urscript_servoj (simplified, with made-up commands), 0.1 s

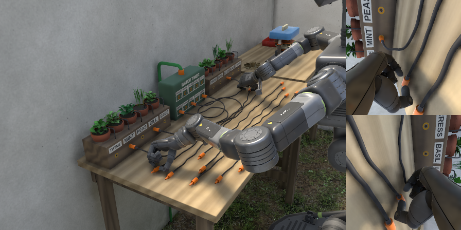R joints 90 54 -110 112 22 -80 52, 521 -338 807, 12 -66 -74, 98 18 0, 11, tips 17 29 106, 17 66 108, 7 44 74, -10 40 66, -21 39 60. L joints 57 72 -69 106 19 -62 29, 518 485 808, 12 66 -74, -98 18 0, 11, tips 18 -28 107, 18 -66 108, 6 -43 74, -10 -40 66, -21 -39 60. Torso joints 228. Base. Camera -141 1270 1524, 53 -73 -44, -83 -56 -6
right: servoj([1.5705, 0.9410, -1.9118, 1.9623, 0.3877, -1.3986, 0.9138])
right: rq_move(226)
right: set_thumb([0.017, 0.029, 0.106])
right: set_index([0.017, 0.066, 0.108])
right: set_middle([0.007, 0.044, 0.074])
right: set_ring([-0.010, 0.040, 0.066])
right: set_little([-0.021, 0.039, 0.060])
left: servoj([0.9906, 1.2600, -1.1968, 1.8424, 0.3388, -1.0843, 0.4997])
left: rq_move(225)
left: set_thumb([0.018, -0.028, 0.107])
left: set_index([0.018, -0.066, 0.108])
left: set_middle([0.006, -0.043, 0.074])
left: set_ring([-0.010, -0.040, 0.066])
left: set_little([-0.021, -0.039, 0.060])
set_torso([0.228])
set_base([0.000, 0.000, 0.0000])

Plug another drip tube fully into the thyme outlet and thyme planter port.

right: servoj([1.5736, 0.9480, -1.9208, 1.9681, 0.3796, -1.3822, 0.9087])
right: rq_move(225)
right: set_thumb([0.017, 0.028, 0.106])
right: set_index([0.017, 0.066, 0.107])
left: servoj([0.9884, 1.2582, -1.1977, 1.8403, 0.3359, -1.0830, 0.5020])
left: set_thumb([0.017, -0.028, 0.106])
left: set_index([0.017, -0.067, 0.108])
left: set_little([-0.021, -0.039, 0.059])
